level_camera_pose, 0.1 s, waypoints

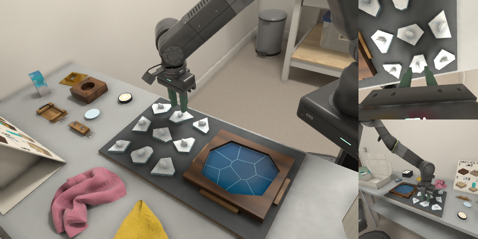R -53 525 645, 0 100 0, -73 0 69, 32. Base. Camera 1386, -7 67 74, 100 10 0
R487631411500600500427500569032 B500500500

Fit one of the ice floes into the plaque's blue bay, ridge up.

R487637411
